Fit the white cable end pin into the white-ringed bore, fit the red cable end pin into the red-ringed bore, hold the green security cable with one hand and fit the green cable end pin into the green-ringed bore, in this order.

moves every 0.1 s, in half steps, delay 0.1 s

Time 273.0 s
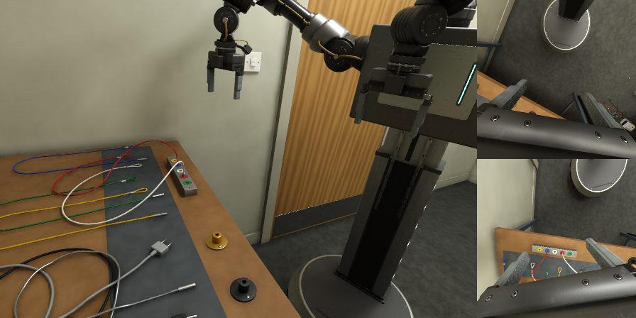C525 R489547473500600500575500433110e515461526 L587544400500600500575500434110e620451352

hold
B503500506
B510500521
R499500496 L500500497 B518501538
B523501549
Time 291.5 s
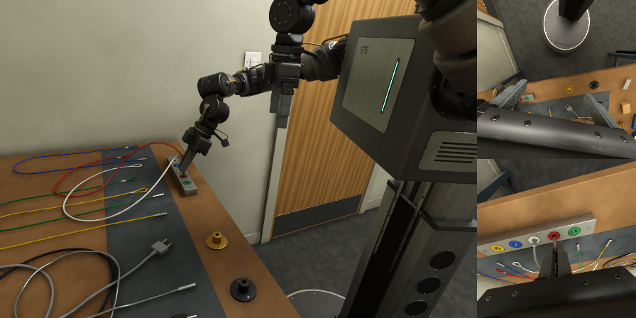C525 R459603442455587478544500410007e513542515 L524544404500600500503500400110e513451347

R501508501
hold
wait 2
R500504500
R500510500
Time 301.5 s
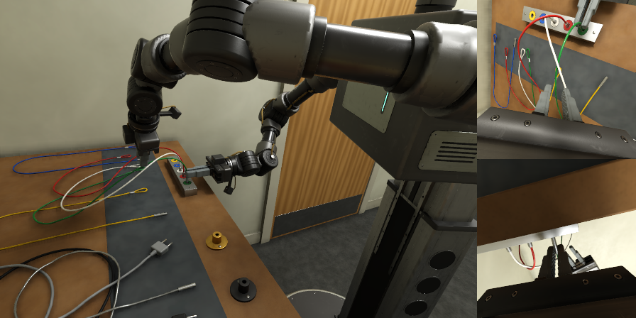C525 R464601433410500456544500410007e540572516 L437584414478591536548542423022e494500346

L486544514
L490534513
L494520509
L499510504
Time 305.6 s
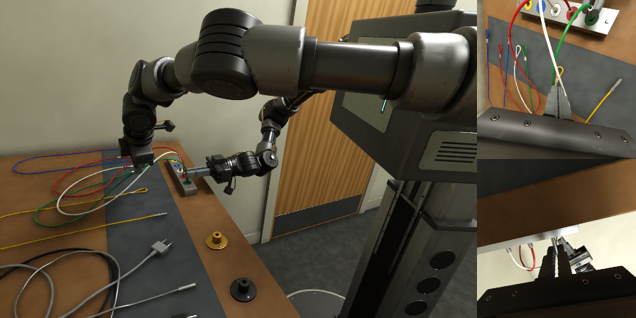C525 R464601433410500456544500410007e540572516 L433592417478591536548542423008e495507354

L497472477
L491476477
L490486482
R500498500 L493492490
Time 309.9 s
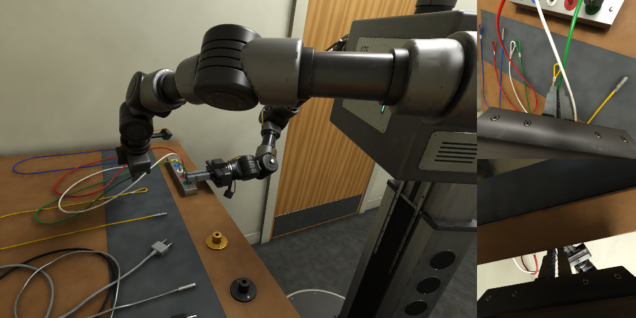C525 R464605433410499456544500410007e540574515 L431598416478591536548542423003e496512356

R500516500 L500512500
L501508501
R500512500
hold
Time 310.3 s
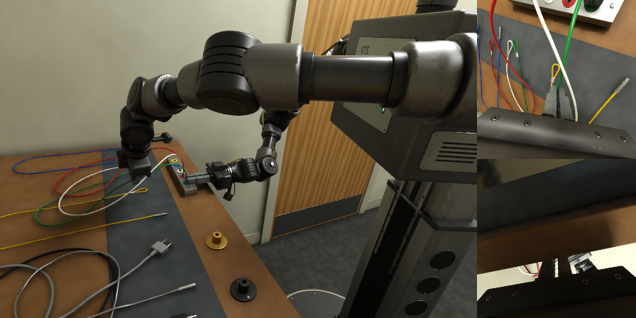C525 R464607433410498456544500410007e541575513 L432600416478591536548542423003e496514357

hold
hold
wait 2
L496502501
hold
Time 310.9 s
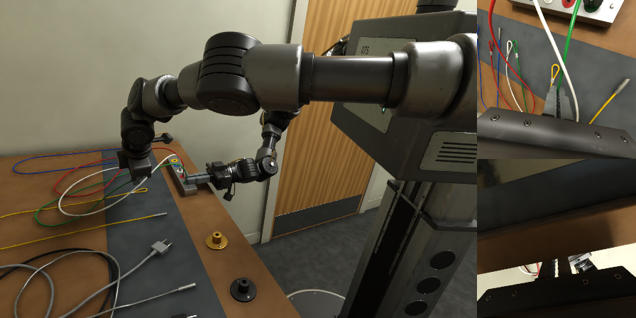C525 R464607433410498456544500410007e541575513 L432601416478591536548542423003e496515357

hold
hold
R497502500500500500500
hold
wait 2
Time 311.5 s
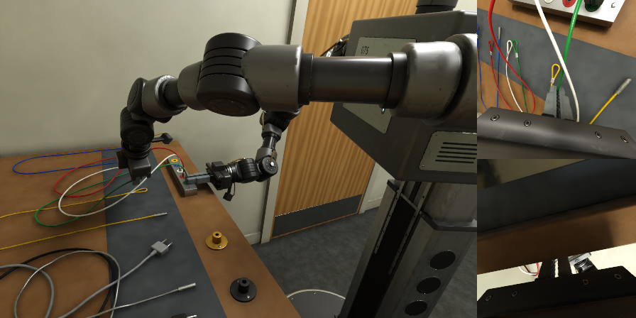C525 R464607433410498456544500410007e541575514 L431601416478591536548542423003e497515357

R500500500
hold
hold
hold
R500500500500500500525 L500500500500500500513
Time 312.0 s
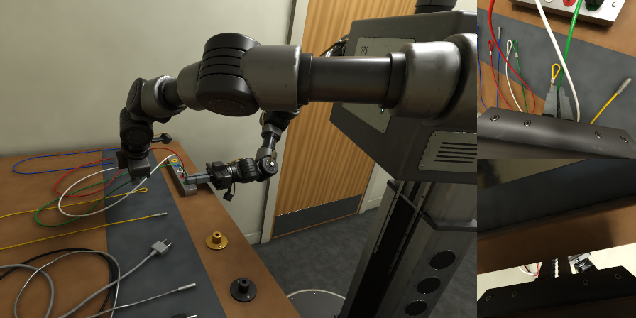C525 R464607434410498456544500410007e541575514 L431601416478591536548542423003e497515357

hold
hold
hold
hold
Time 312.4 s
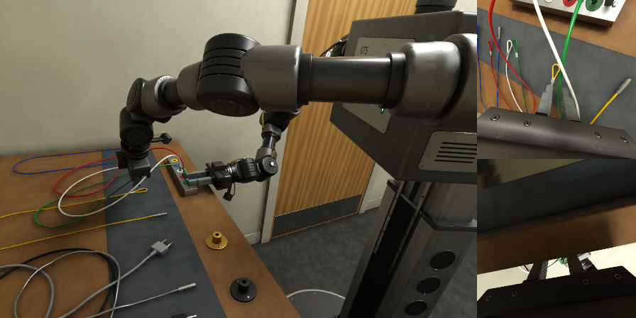C525 R464607434410498456544500410032e541575514 L431601416478591536548542423016e497515357

R506502503 L501496499
R516504507501500499500 L503494497
R531502514 L504486496
R544494521501500496500 L507478493
R543488525506500489500 L508466489
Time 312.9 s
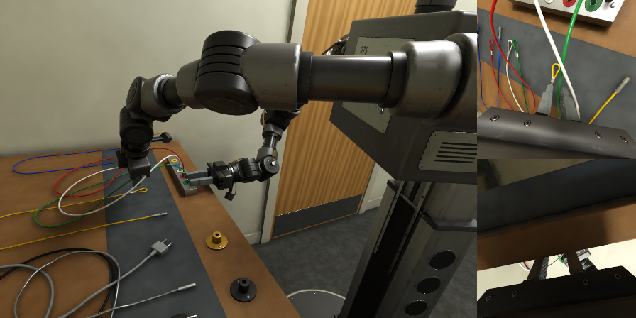C525 R466607434410499456544500410032e542575515 L432600415478591536548542423016e496514356

R530480524508500480500 L510460484
R516480518513500473500 L508458480
R510480515515500467500 L506454477
R509480517517500466500e480436545 L503452477
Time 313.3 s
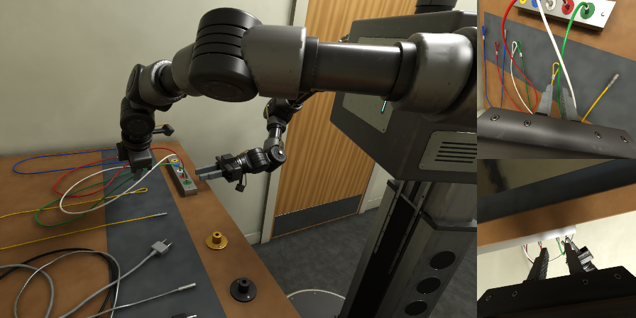C525 R473604439411511456544500410032e545569524 L433593413477591536548542423016e495507350

R510480518518500465500 L503450475
R511482517518498465500 L500452475
R510480515515498465500 L501454476500500500500
R509482514513500470500 L500464483
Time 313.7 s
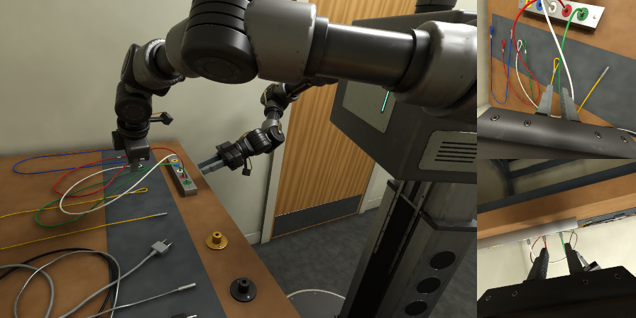C525 R475601442416536459544500410032e541557531 L434584408477591536548542423016e494499344

R507486513511500477500 L500476489
R506492508508500486500 L501488493
hold
hold
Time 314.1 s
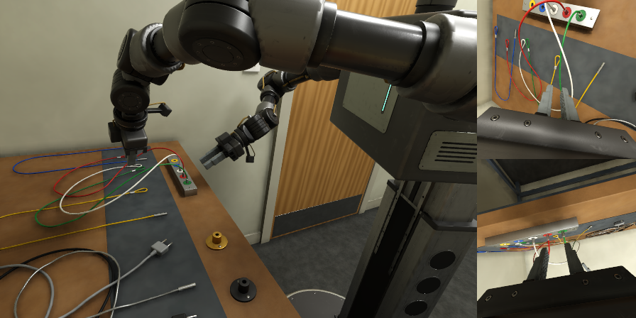C525 R476598445423552462544500410032e537546536 L434578406477591536548542423016e494495340

L500500500
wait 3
L501500499
hold
hold
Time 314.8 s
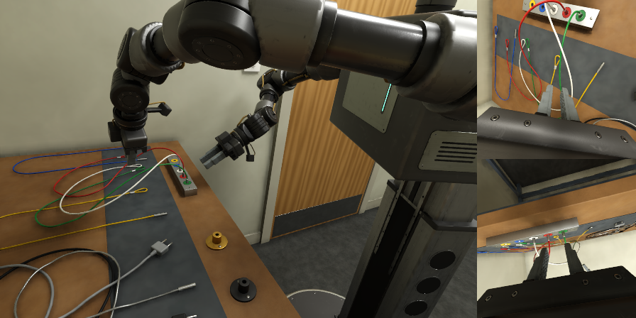C525 R476598445424553462544500410032e537545536 L434578406477591536548542423016e494494340

R500500500 L501498499
hold
hold
hold
hold
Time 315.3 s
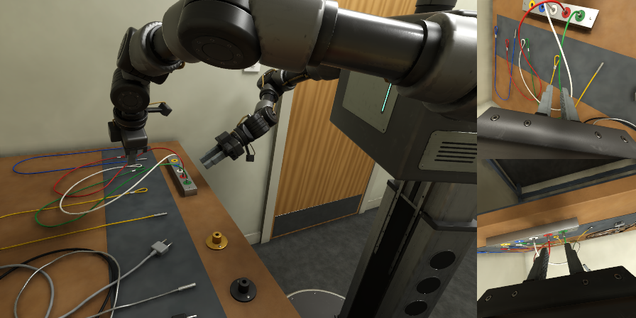C525 R476598445424553462544500410032e537545536 L434578405477591536548542423016e494494340

hold
hold
L500500500
hold
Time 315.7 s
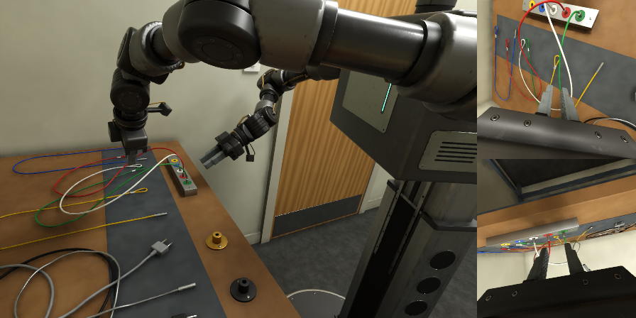C525 R476598445424553462544500410032e537545536 L434578405477591536548542423016e494494340

hold
hold
hold
hold
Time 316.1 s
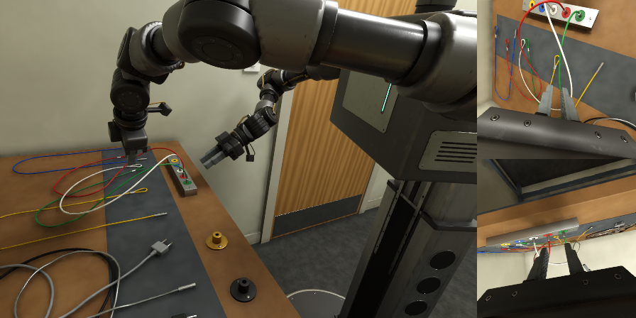C525 R476598445424553462544500410032e537545536 L434578405477591536548542423016e494494340

done
